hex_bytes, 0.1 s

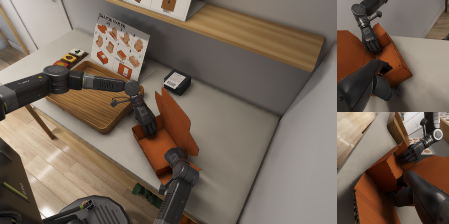R 41 873 408, 26 93 28, -59 -7 80, 0, tips 15 44 121, 19 57 125, 4 53 125, -12 50 121, -27 49 109. L -111 870 578, 2 100 -1, -55 2 84, 43, tips 15 -21 124, 21 -79 125, 4 -79 125, -13 -91 121, -27 -88 110. Base. Camera 894, 1 78 62, 100 -1 0

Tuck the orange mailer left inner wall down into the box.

800800800800800800FFF8008008008008008008008008008008008008008008007F18058068008008009A58017D57FD80082F7FD7FE82480080180D800800800800800800800
